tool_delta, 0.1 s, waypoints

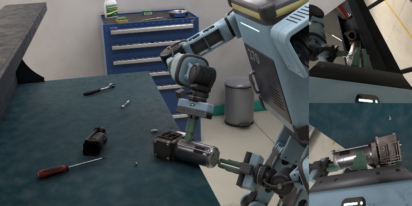R 80 612 1331, -26 90 -35, -82 -2 57, 0. L 187 696 1298, -81 -2 59, -39 77 -51, 7. Base. Camera 697, -2 34 94, 100 5 0

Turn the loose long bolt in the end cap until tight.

R496500509500498499500 L499503500499501557493 B500500500
